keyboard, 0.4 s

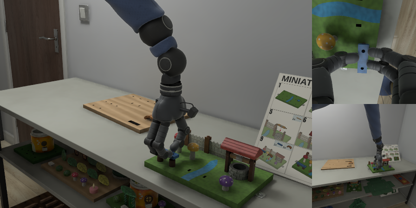R 46 419 868, 0 100 1, -67 1 -74, 16, tips 0 -22 159, 15 17 160, -15 17 160. Base. Camera 475, 1 30 95, 100 -2 0

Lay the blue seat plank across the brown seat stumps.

> f4 x15 thumb 0 1 -1 index 0 0 -1 middle 0 1 1
